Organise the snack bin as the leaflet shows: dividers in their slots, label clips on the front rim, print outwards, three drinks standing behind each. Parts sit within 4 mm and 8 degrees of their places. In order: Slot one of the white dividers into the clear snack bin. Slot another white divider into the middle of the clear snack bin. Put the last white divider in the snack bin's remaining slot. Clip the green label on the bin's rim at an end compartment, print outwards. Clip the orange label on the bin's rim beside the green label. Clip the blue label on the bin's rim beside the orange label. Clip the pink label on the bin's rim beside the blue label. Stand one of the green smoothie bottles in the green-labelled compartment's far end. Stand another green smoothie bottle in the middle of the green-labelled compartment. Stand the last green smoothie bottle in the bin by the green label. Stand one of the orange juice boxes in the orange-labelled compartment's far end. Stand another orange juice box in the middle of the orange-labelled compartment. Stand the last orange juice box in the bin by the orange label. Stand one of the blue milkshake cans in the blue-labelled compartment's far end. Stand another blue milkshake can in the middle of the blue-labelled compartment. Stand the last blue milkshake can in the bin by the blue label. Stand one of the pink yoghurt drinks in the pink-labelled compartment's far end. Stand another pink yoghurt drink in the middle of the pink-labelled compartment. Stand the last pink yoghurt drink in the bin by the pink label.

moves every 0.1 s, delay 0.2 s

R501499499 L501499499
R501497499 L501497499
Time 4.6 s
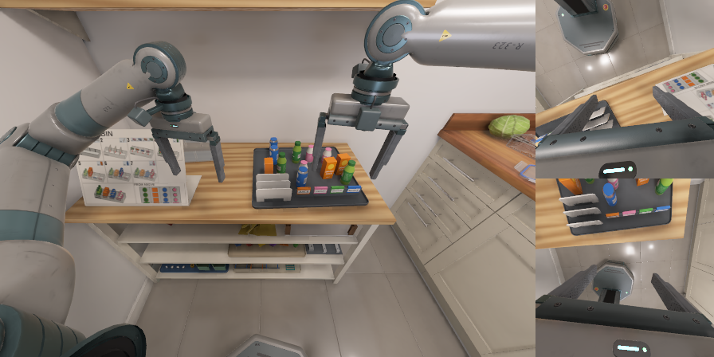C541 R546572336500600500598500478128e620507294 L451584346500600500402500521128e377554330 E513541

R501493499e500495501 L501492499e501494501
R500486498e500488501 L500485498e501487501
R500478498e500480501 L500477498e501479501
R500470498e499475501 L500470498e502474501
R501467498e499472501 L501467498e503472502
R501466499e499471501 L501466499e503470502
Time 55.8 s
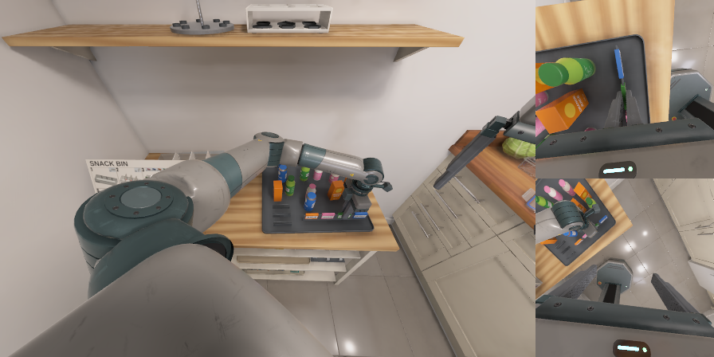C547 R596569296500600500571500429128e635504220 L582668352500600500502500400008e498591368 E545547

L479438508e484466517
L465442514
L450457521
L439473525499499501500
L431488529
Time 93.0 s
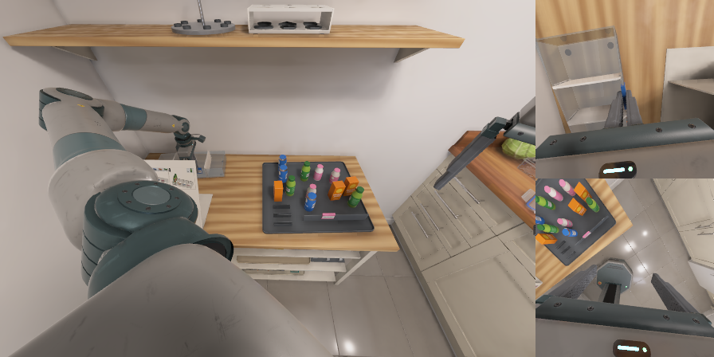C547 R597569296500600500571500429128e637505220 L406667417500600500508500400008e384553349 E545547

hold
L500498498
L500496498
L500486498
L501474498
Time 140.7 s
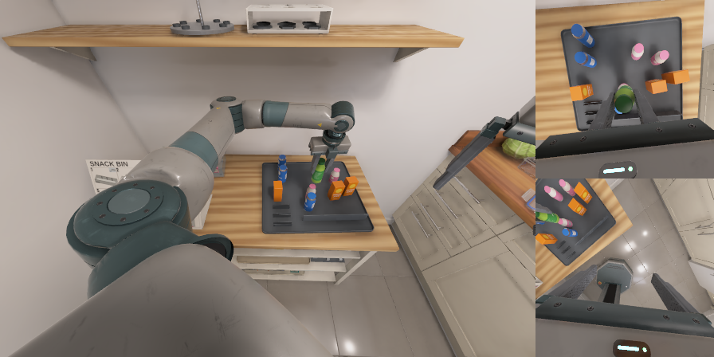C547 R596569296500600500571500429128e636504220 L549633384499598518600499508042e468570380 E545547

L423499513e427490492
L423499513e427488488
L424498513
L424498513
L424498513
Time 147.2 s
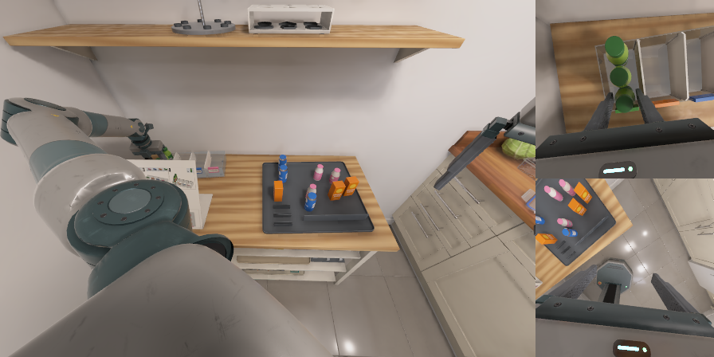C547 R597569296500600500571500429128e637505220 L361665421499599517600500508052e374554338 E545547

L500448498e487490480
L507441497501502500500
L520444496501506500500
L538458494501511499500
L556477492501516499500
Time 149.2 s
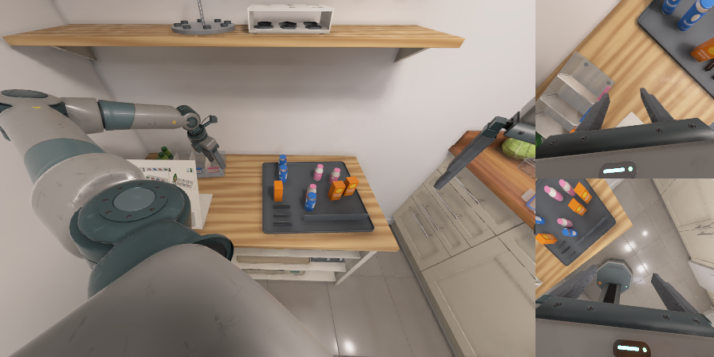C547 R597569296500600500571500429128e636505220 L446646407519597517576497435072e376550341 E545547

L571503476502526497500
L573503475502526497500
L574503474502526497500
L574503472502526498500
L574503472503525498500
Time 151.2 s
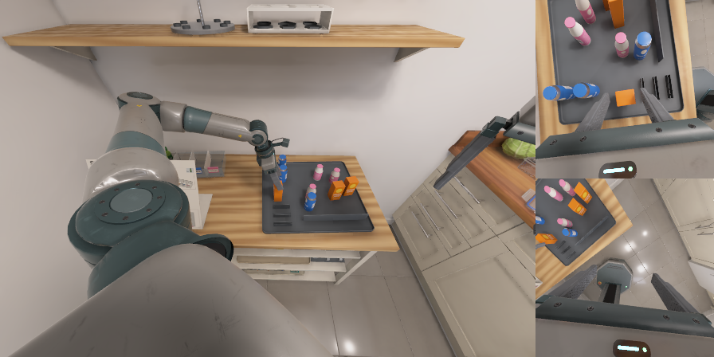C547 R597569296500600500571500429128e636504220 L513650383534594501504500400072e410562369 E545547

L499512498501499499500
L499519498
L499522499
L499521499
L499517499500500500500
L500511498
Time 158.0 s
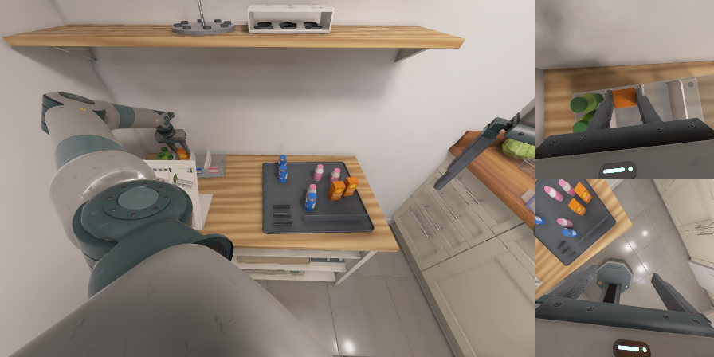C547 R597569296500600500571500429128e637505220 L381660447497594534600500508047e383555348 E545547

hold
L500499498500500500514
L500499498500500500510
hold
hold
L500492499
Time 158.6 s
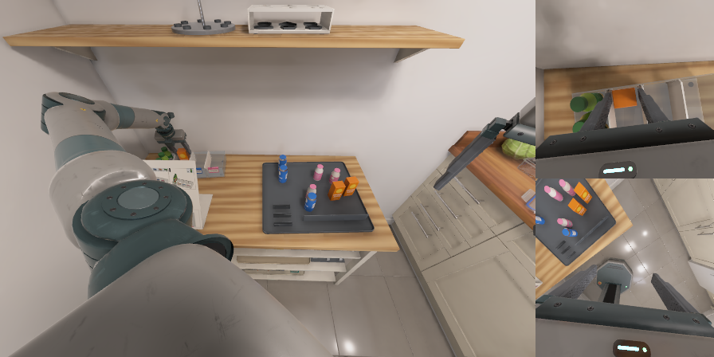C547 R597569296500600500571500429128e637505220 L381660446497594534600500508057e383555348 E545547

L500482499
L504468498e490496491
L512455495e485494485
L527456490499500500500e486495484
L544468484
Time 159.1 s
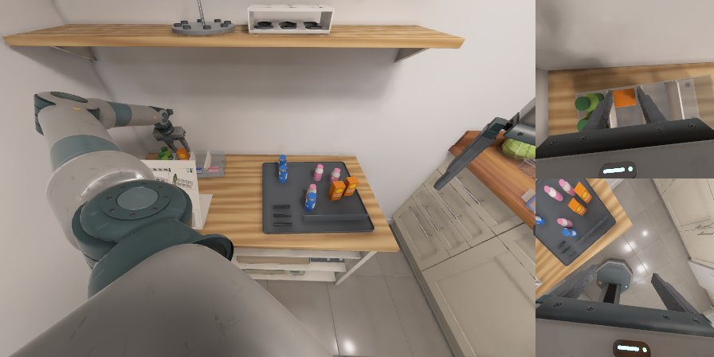C547 R597569296500600500571500429128e637505220 L383652446497594534600500508057e380553345 E545547

L559483480498499500500
L568493478
L571497477498499499500
L572498476
L572499475498500499500
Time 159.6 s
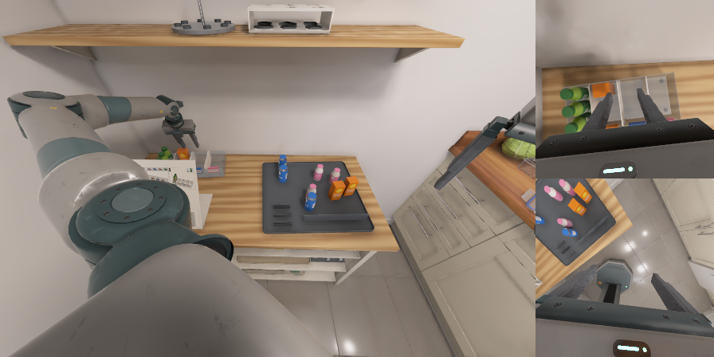C547 R597569296500600500571500429128e637505220 L401645441497595533600501509057e378552342 E545547

L573498476498500499500
L573499476498499500507
L573498476498499500500
L573499476498499500500
L572498476498499499500
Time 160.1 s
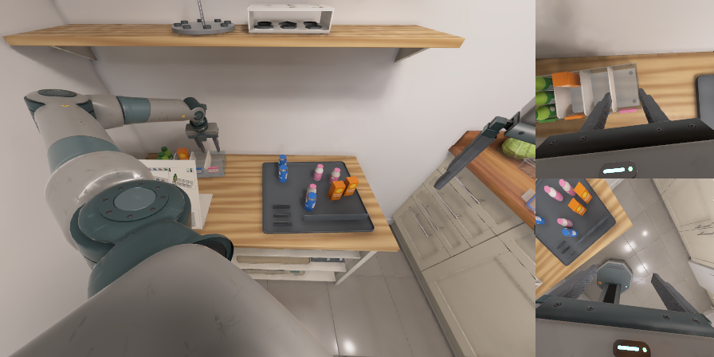C547 R597569296500600500571500429128e637505220 L433645431497595530599500510064e383553348 E545547

L572499476498499499500
L572498476498500499500
L572499475498500500500e538511531
L572498476498500500500e542510531
L573498476498499500500e547508532
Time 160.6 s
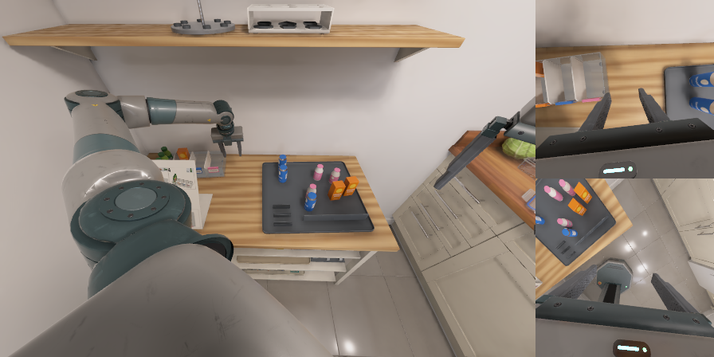C547 R597569296500600500571500429128e636504220 L461645422497596527599500511064e394557359 E545547

L572498476
L573498476498499499500
L572498476
L572498476498499499500
L572498475
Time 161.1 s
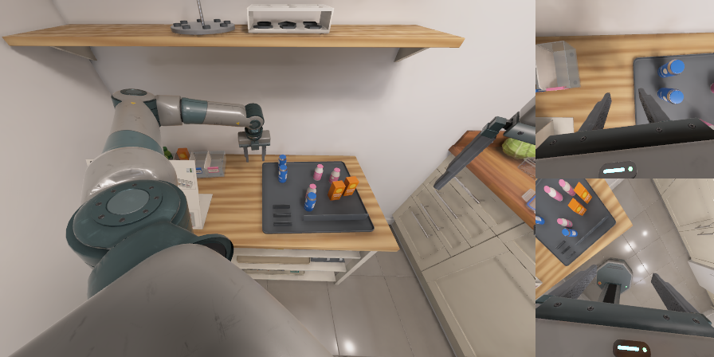C547 R597569296500600500571500429128e636504220 L490645413497597525599500512064e413561370 E545547

L572498475498500500500
L573498476498500500500e567507519
L573498476e569505516
L573498476498499500500
L572498475
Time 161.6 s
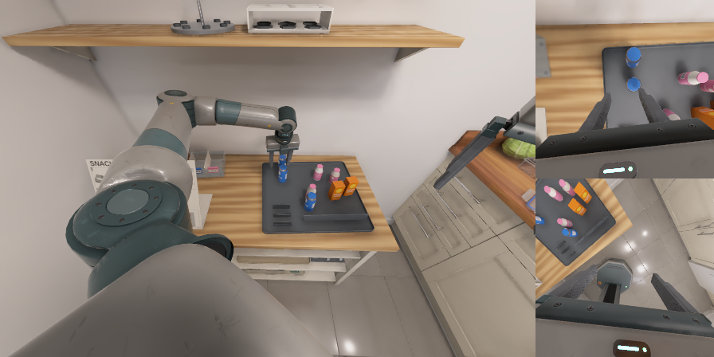C547 R597569296500600500571500429128e636504220 L516644405497597522599500513064e432564377 E545547

L572499475498499499500
L572499475
L572499475
L572498475499500499500
L572498476499499500500e573502490
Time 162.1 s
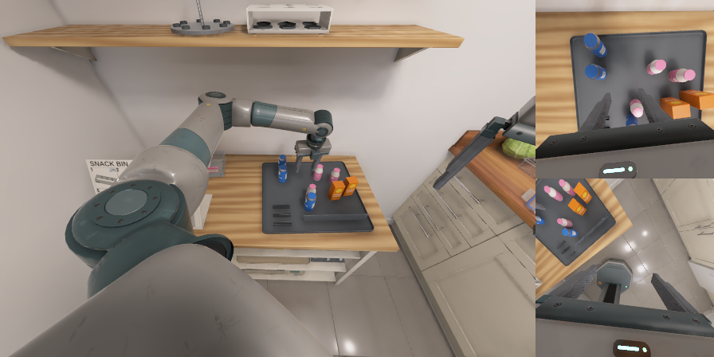C547 R597569296500600500571500429128e636504220 L544645396497598520599500514064e459567381 E545547

L571500477498499499500
L568503477
L556509481
L538516486
L520518492
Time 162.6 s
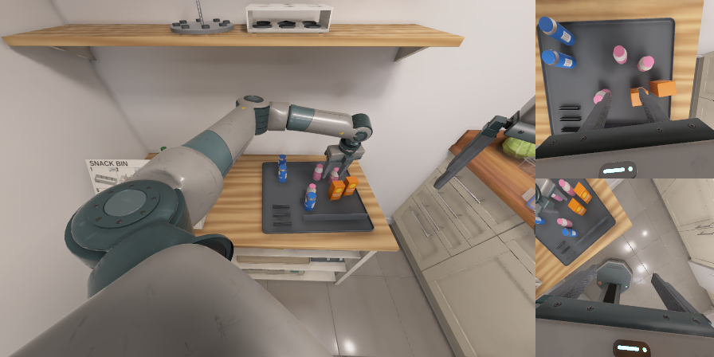C547 R596569296500600500571500429128e635504220 L572645388497598517599500515064e487568377 E545547

hold
hold
L500501499
L500500499500500500500
hold
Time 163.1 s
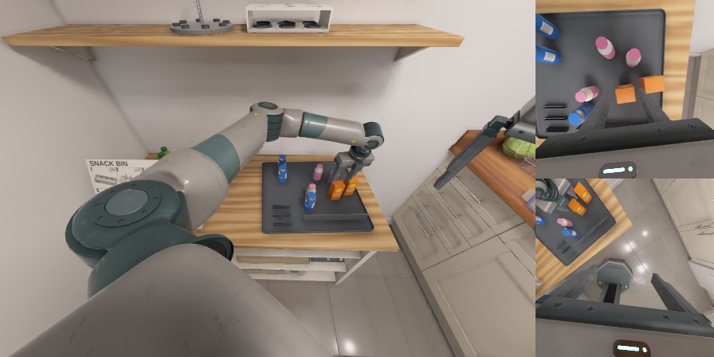C547 R596569296500600500571500429128e635504220 L580650385497598517599500515064e497571374 E545547

hold
L499499499
hold
hold
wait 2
L499499499
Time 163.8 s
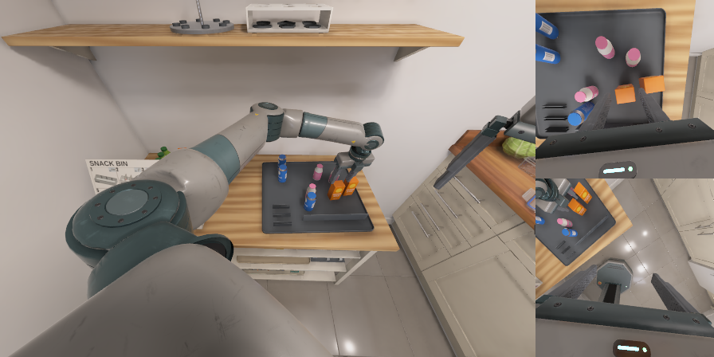C547 R596569296500600500571500429128e635504220 L580650385497598517599500515064e497571374 E545547

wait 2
L499506499
L499513498
L500519498
L500521498
L500520499
L499517499
L499511499
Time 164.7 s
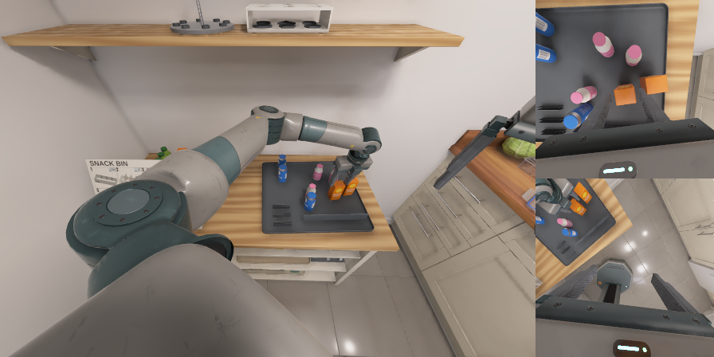C547 R596569296500600500571500429128e635504220 L580656385497598517599500515064e498575373 E545547

hold
hold
L499500499500500500460
L499499499500500500460
L499499499500500500460
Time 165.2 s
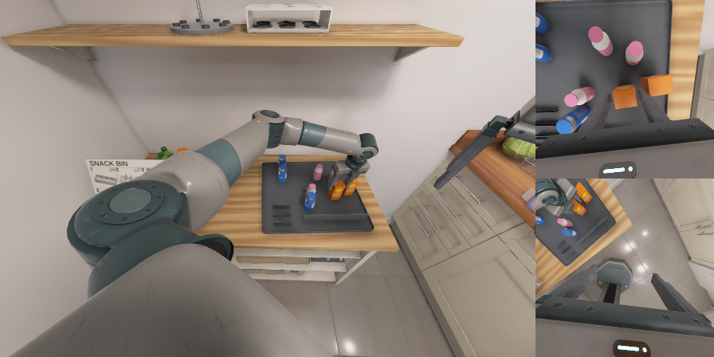C547 R596569296500600500571500429128e635504220 L580660385497598517599500515064e498577372 E545547

L499499499500500500490
L499499499500500500490
L499499499500500500490
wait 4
L499488499
L499475499
L499454500
L496440500e494466507
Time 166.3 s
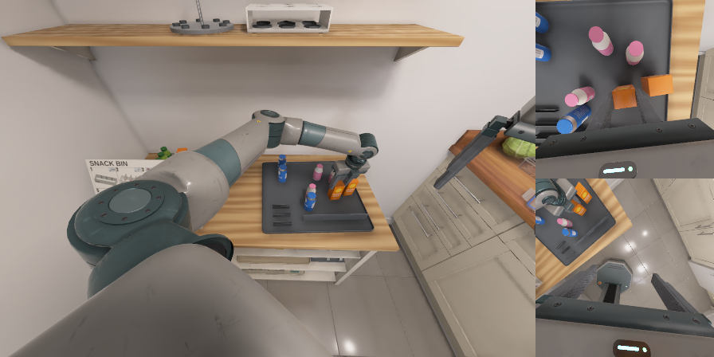C547 R596569296500600500571500429128e635504220 L580658385497598517599500515047e497576373 E545547

L486432502e485462510
L474433505
L457445509
L443459513499501500500
L433475516
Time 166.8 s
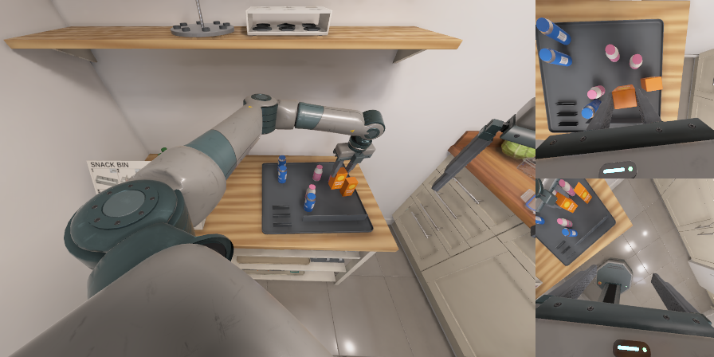C547 R596570296500600500571500429128e636505221 L573636386498598518599500515047e489564377 E545547

L428487518
L425496518500501501500
L424499517
L425500517
L425500517
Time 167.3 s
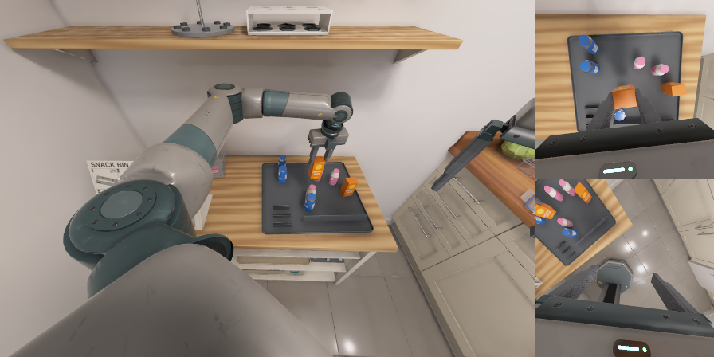C547 R597570296500600500571500429128e636505220 L549630393498598517599499514047e468561381 E545547

L425500517
L425501517500501500500e430494488
L425501517
L425500517
L425500517
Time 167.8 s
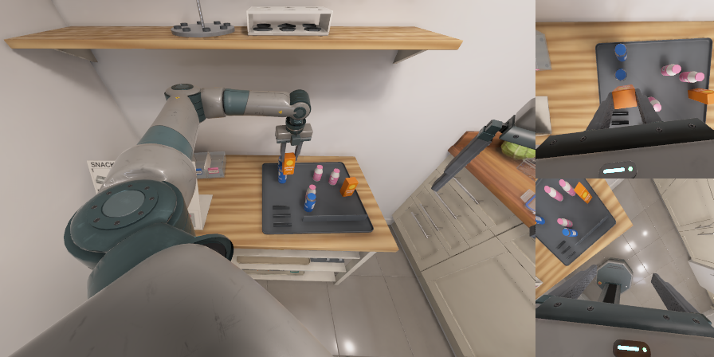C547 R597571296500600500571500429128e636505220 L519631400498598518599499513047e439561379 E545547

L426499517500501501500
L425500517
L426500517
L425500517
L425500517
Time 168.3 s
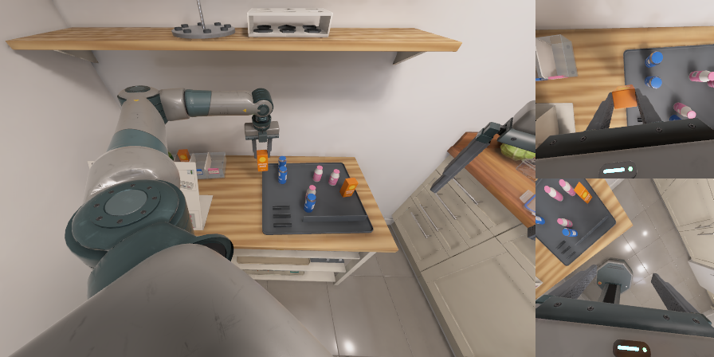C547 R597571296500600500571500429128e637505220 L487633408498598517599500512047e408558368 E545547

L425500517
L426499517500501500500e459495468
L426499517e462495469
L426499517e466495471
L425499517e470494472
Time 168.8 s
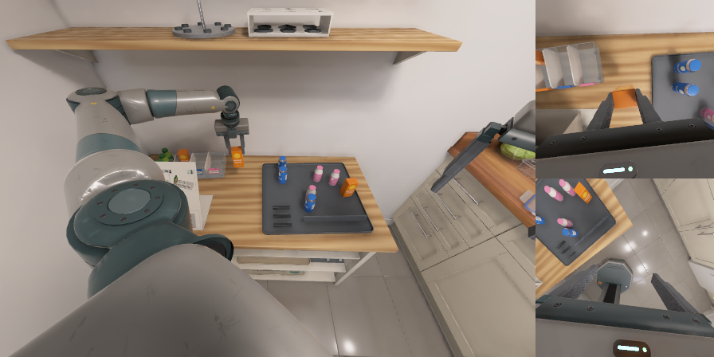C547 R597571296500600500571500429128e637505220 L461633415498599517599500511047e393555358 E545547

L425500517e474494474
L425500517501501501500e476495475
L425500517e481497479
L426500517
L425500517
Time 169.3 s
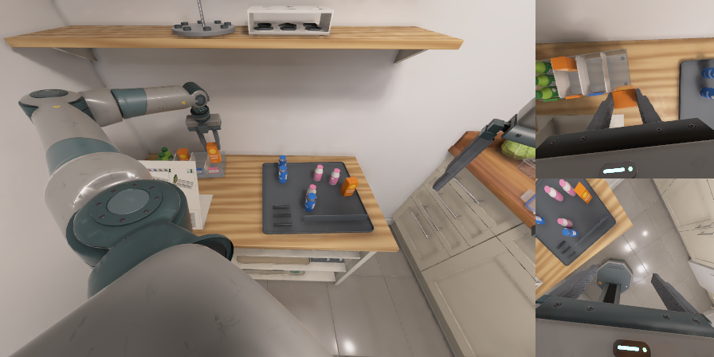C547 R597570296500600500571500429128e637505220 L431633422498599517600500510047e381552346 E545547

L425500517
L426499517501501500500
L427499516
L431499515e499503501
L443499512e501505503
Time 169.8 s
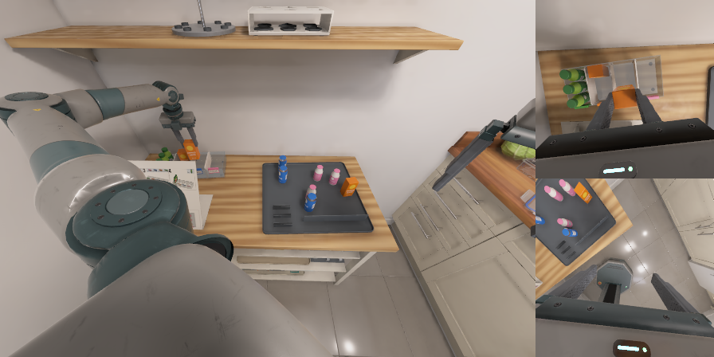C547 R597570296500600500571500429128e637505220 L402634430499599517600500509047e375551339 E545547

L457499510
L474498505
L487498502500500501500
hold
hold
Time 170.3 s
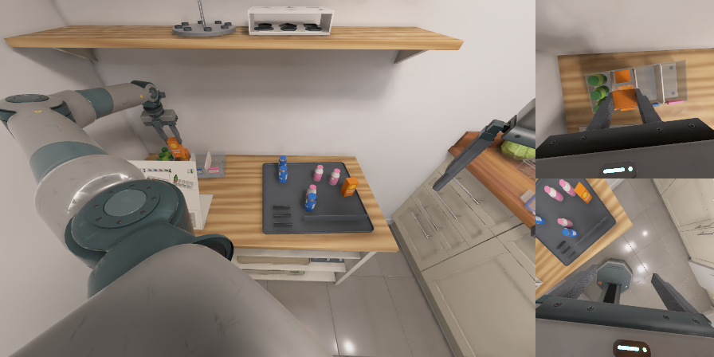C547 R597570296500600500571500429128e637505220 L382634434499598518600500509047e375552339 E545547

hold
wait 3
L501497498
hold
hold
L501498498
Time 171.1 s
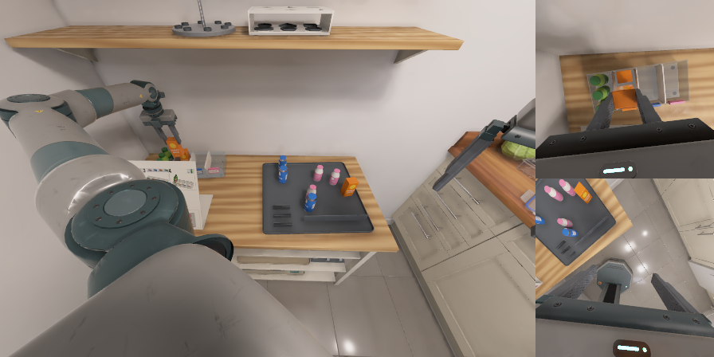C547 R597570296500600500571500429128e637505220 L382634434498598517600500509047e375552339 E545547

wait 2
L500498498
L500499498
L500508498
L500519498
L500530498
L500538498
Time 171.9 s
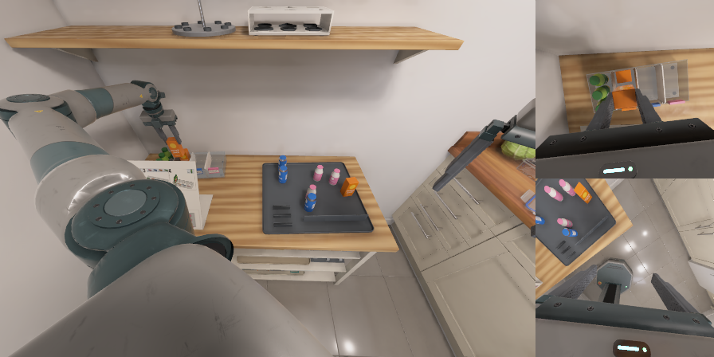C547 R597570296500600500571500429128e637505220 L382635434498598517600500509047e375552339 E545547

L500542498
L500543498
L500538499
L500532498
L500524499
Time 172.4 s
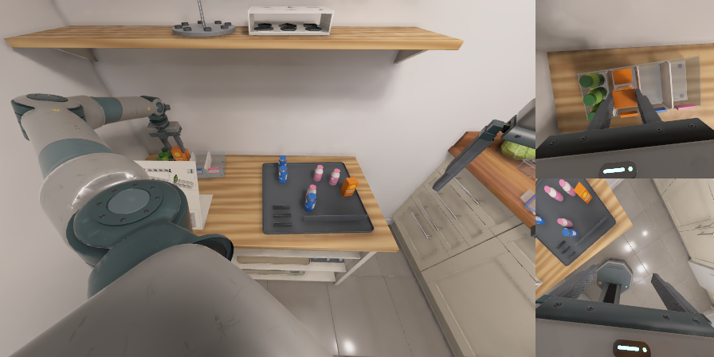C547 R597570296500600500571500429128e637505220 L382650434498599517600500508047e378553343 E545547

L499517498
L500509498
hold
hold
hold
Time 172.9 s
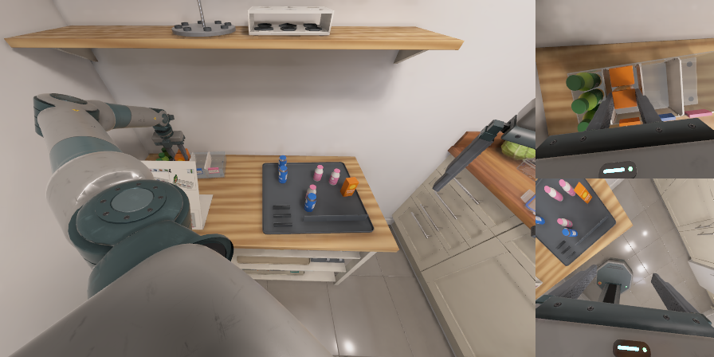C547 R597570296500600500571500429128e637505220 L382661434498598517600500508047e382555346 E545547

hold
L500499499500500500514
L500499499500500500510
hold
hold
L500492498
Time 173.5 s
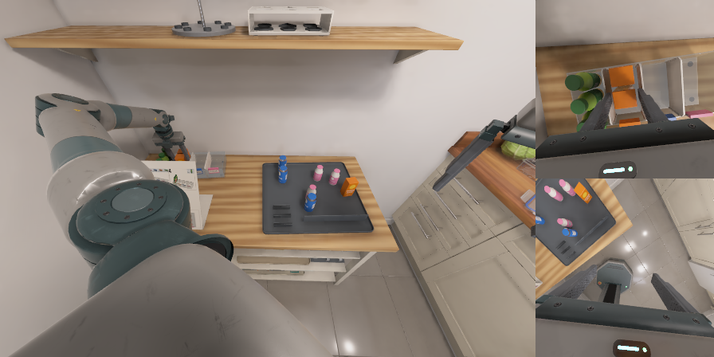C547 R597570296500600500571500429128e637505220 L382661434498598517600500509057e382555347 E545547

L500481498
L504467497
L512455496e487495486
L528457493e489496487
L546469490e493498492
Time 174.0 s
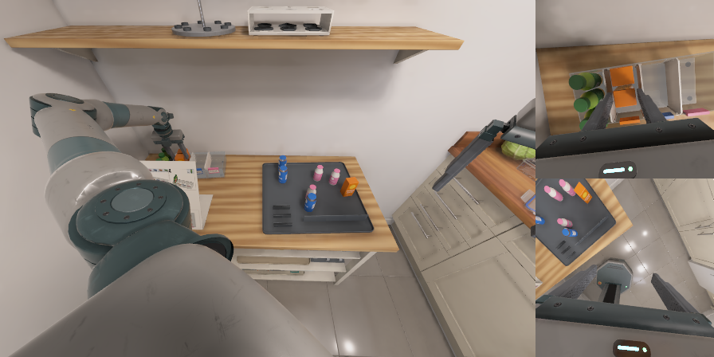C547 R597570296500600500571500429128e637505220 L383655434498598517600500509057e379553344 E545547

L561484487e500499500
L570493485500499500500e505501506
L574497484
L574498484
L574498483
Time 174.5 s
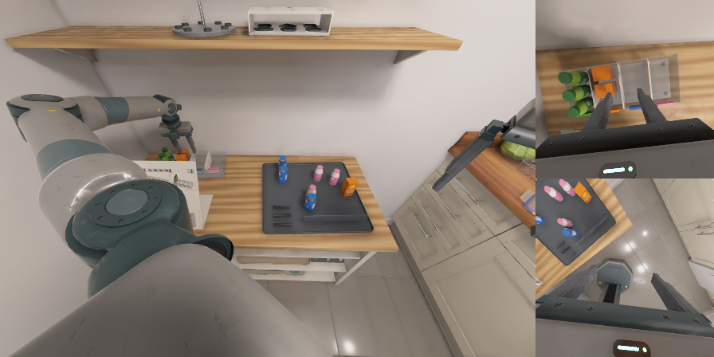C547 R597570296500600500571500429128e637505221 L403646431498598518600501509057e378553342 E545547

L574498483500499499500
L575498483
L574498483
L574498484500499499515
L574499483
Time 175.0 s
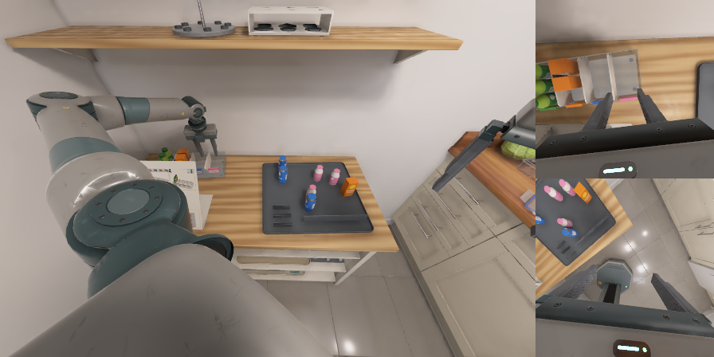C547 R597570296500600500571500429128e637505220 L432646425498598518599500510057e384554350 E545547

L575498483
L574498483
L574498483
L575498484500499500500e546509532
L575499483e551508532
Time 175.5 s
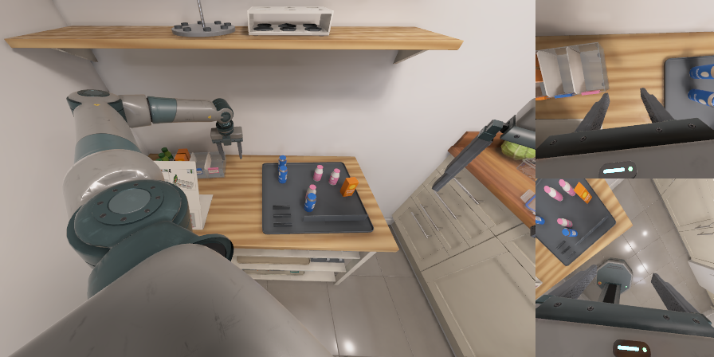C547 R597570296500600500571500429128e637505220 L461646419498598518599500511072e397557360 E545547

L575498484e554506531
L574498484e557507529
L574498483e560508527
L574498483500499500500e563506525
L574498483
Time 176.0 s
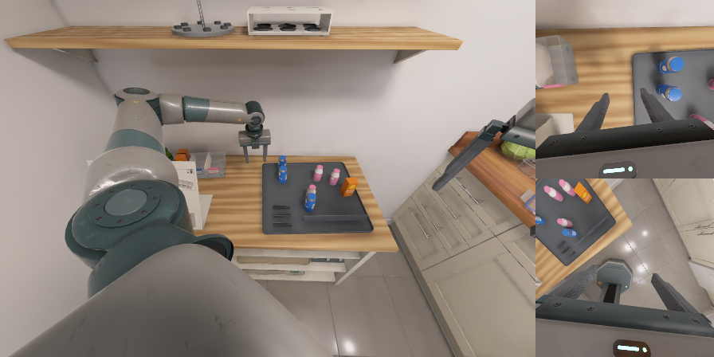C547 R597570296500600500571500429128e636505220 L488646413498598517599500512072e413560370 E545547

L574498483
L574498483
L574498484
L575498484500499499500
L574498483
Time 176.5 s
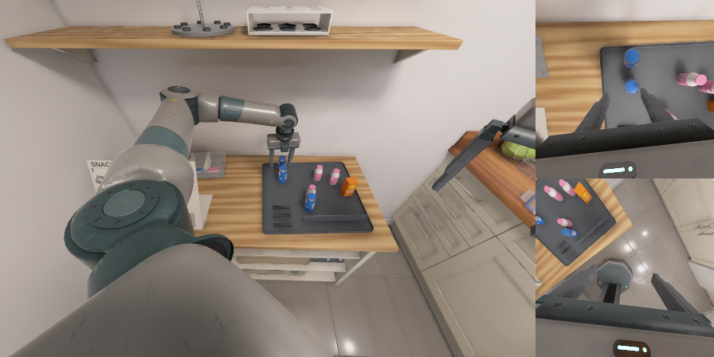C547 R597570296500600500571500429128e636505220 L520646407497599517599500513072e442563380 E545547

L574498483e574503502
L574498483e574503498
L575498483501499500500
L574498483
L574498483
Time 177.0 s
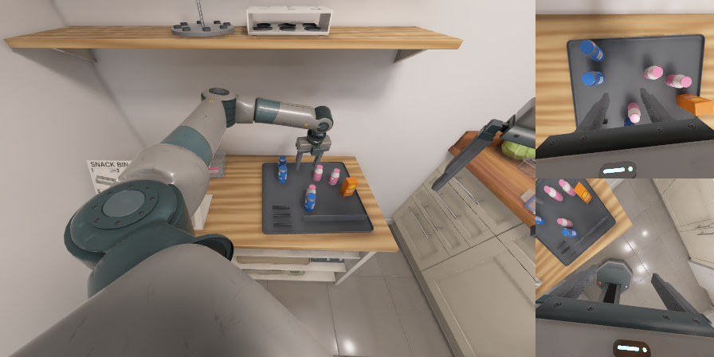C547 R597570296500600500571500429128e636505220 L549645401497599516599500514072e470564381 E545547

L574498483
L574498483501499499500
L572500484
L569503484
L557509487
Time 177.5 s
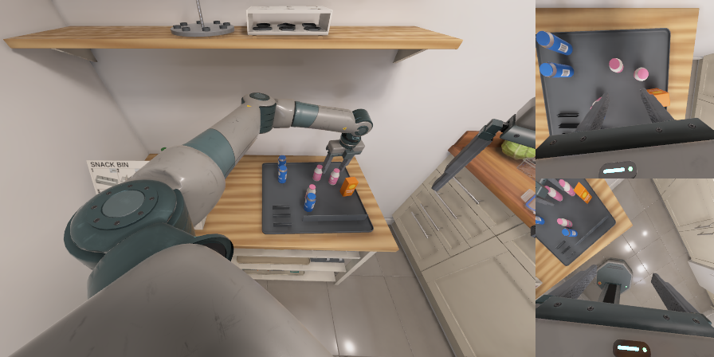C547 R596570296500600500571500429128e636505220 L576645396497599516599501515072e494566375 E545547

L539517491
L520518495
L507513498
hold
hold
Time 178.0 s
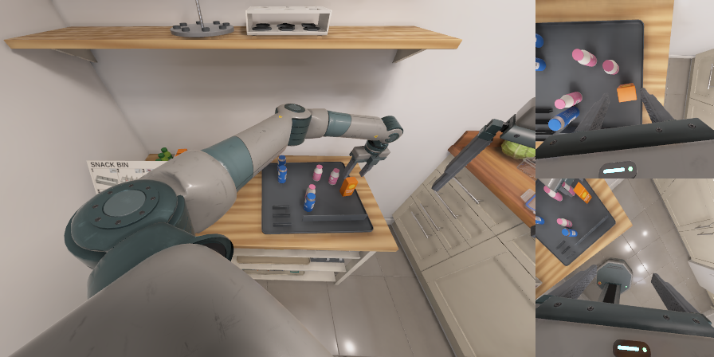C547 R596570296500600500571500429128e635505221 L597650392497599517599501516072e515569365 E545547

hold
hold
hold
hold
L498499500
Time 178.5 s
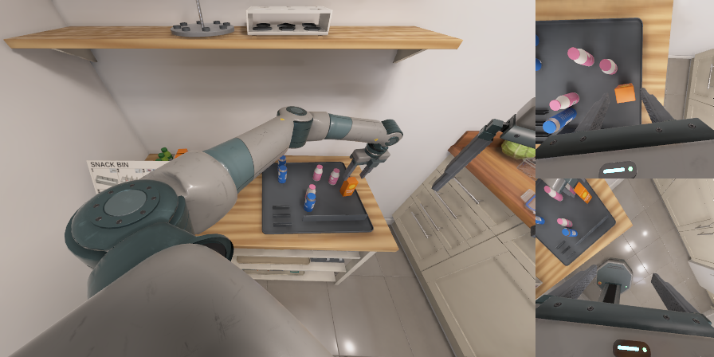C547 R596570296500600500571500429128e636505220 L598651392497598517599500516072e516570364 E545547

hold
hold
hold
L499506500
L499513500500499500500
L498520499
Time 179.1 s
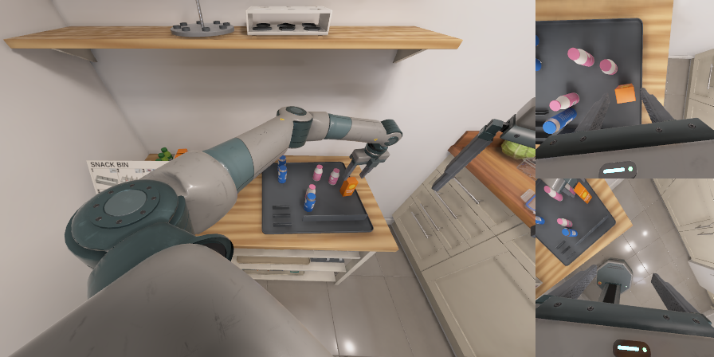C547 R596570296500600500571500429128e636505220 L597651392497598517599500516072e516571364 E545547

L499521499
L499520499
L499517499
L499511499
hold
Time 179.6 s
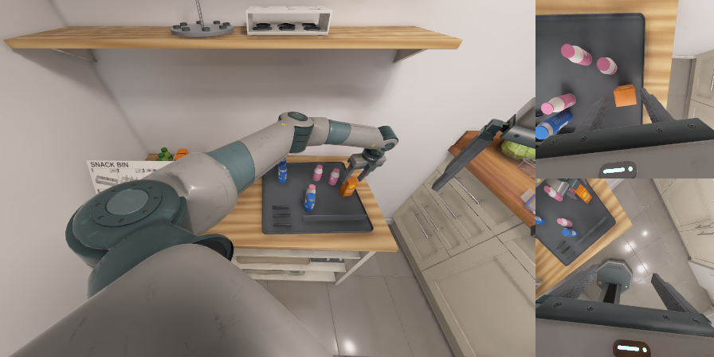C547 R596570296500600500571500429128e635505220 L597658392497598517599500517072e517574363 E545547

hold
L498499499500500500460
L499499499500500500460
L499499499500500500460
L499499499500500500490
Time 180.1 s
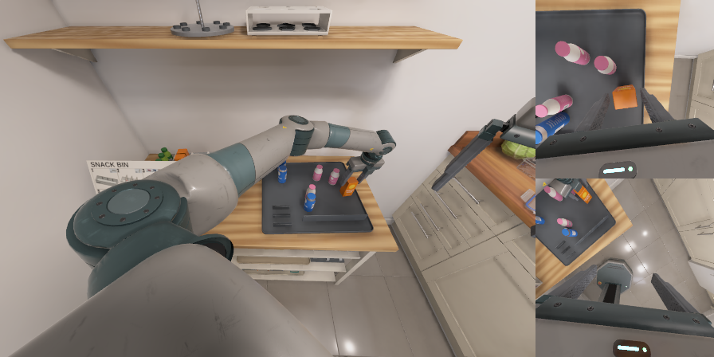C547 R596570296500600500571500429128e636505220 L597661392497598517599500517049e517576362 E545547

L499499499500500500490
L499499499500500500490
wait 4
L499488499
L498474499
L497454500
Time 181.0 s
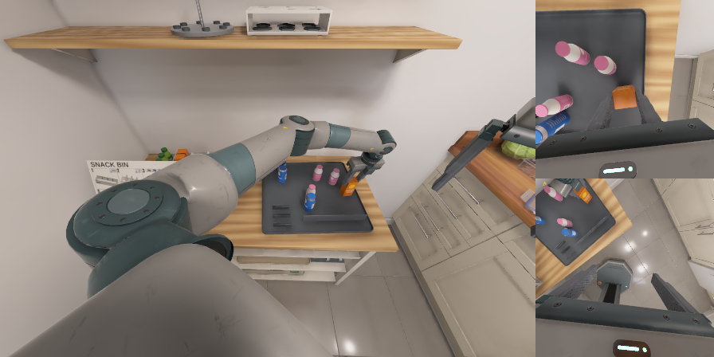C547 R596570296500600500571500429128e636505220 L597661392497598517599500517047e518576362 E545547

L494439500
L485432501
L473433503
L456445505
L442459507e444477527
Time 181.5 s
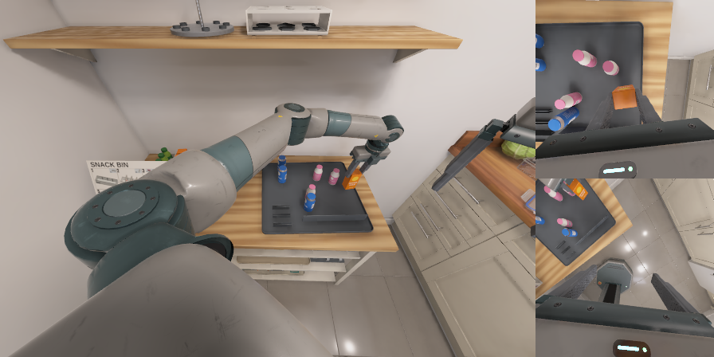C547 R596570296500600500571500429128e635505220 L595643392497598517599500517047e511564368 E545547

L431475509499501500500e435486527
L425487510e429491525
L423496510
L422500510
L422499510500501501500
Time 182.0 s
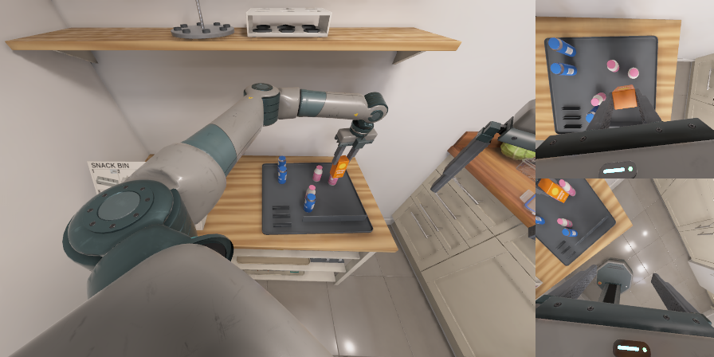C547 R596570296500600500571500429128e636505220 L572630396498598518599499516047e485558379 E545547

L422500510
L422501510
L422501510
L422501509499501501500e430497495
L423501509
